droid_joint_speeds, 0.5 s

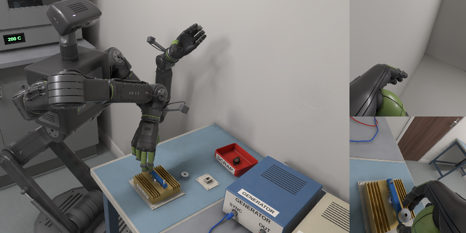R joints 123 21 -119 103 97 -100 146, 459 -156 73, 0 0 -100, 27 -96 0, 33, tips 14 23 124, 24 71 125, 6 71 125, -10 40 64, -22 40 58. L joints 35 15 1 138 32 -36 69, 418 145 392, 44 -83 33, -49 -53 -69, 96, tips 15 12 123, 21 -106 124, 4 -106 125, -13 -107 122, -28 -104 102. Torso joints 295. Base. Camera 860 -874 756, -35 78 -52, 90 44 5

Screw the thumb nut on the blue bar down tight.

[0.09, 0.67, 0.01, 0.64, -0.79, 0.87, -1.62, 0.65, 0.000, 0.000, 0.000, 0.000, 0.000, 0.000, 0.000, 0.000, 0.000, 0.000, 0.000, 0.003, 0.001, -0.002, 0.005, -0.01, 0.00, 0.00, 0.00, 0.00, 0.01, 0.00, 0.00, 0.000, 0.000, 0.000, 0.000, 0.000, 0.000, 0.000, 0.000, 0.000, 0.000, 0.000, 0.000, 0.000, 0.000, 0.000, 0.002, 0.000, 0.000, 0.000]
